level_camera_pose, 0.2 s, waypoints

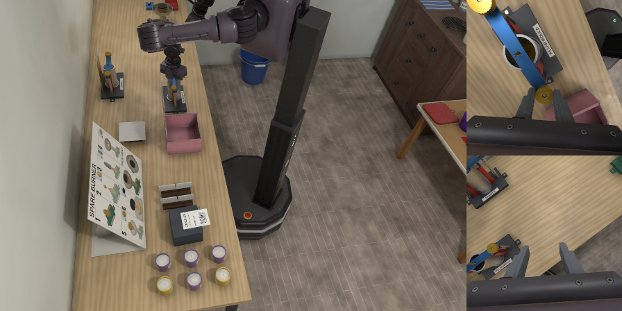R -136 1047 1644, -41 91 11, 36 5 93, 50. L -176 1153 1350, 0 100 0, 91 0 -42, 29. Base. Camera 2105, 7 77 64, 100 -9 0
R466762661459591511536505593050 L456788588500600500591500458029 B500500500

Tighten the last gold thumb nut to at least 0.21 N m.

L456788587501600500562500422044
